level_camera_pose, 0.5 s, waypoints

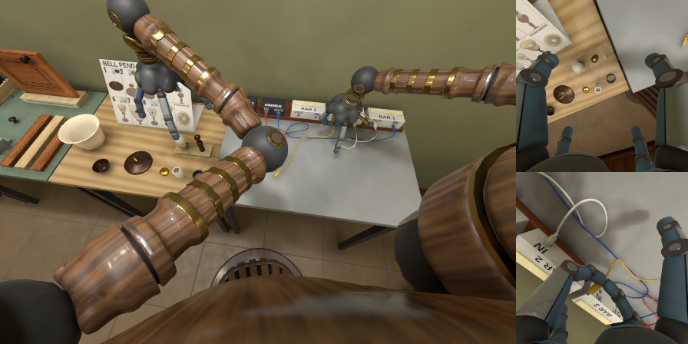R 338 715 625, 0 98 21, -100 0 3, 0, tips 0 -4 162, 126 0 172, 0 16 162, -126 0 172. L -278 512 515, 0 100 0, 98 0 18, 195, tips 0 110 179, 110 0 179, 0 -110 179, -110 0 179. Base. Camera 799, 0 88 47, 100 0 0
R585679406500598521400500503000t500500500i500500500m500500500r500500500 L430628379500600500598500518195t500500500i500500500m500500500r500500500 B500500500

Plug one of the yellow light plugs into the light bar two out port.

R590686411503597522401500514000t500501499i503500499m500499499r498500498
